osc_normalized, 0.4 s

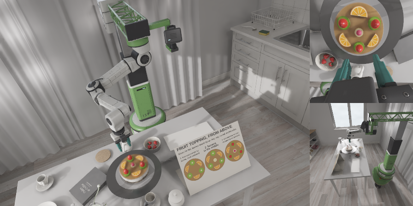R 761 -292 269, 0 0 -100, 26 -97 0, 49. Base. Camera 1663 -257 1199, -78 17 -60, 32 93 -16

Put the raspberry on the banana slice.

[-0.044, -0.010, 0.102, -0.003, -0.007, 0.002, -0.99, 0.000, 0.000, 0.000]
